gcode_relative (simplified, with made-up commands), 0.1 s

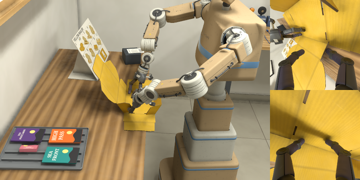R 459 -70 19, 35 15 -92, -39 92 0, 59, tips 0 -38 146, 0 38 147. L 478 113 82, 24 -75 -61, 29 66 -69, 61, tips 0 39 146, 0 -38 146. Base. Camera 596 1700 1048, -7 -87 -49, -100 7 3

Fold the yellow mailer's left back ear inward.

T1 G91 G1 X0.0 Y0.0 Z0.0 A0.0 B0.0 C0.0 S70.0
T2 G91 G1 X-1.5 Y-12.4 Z-0.2 A0.0 B0.0 C0.0 S59.9
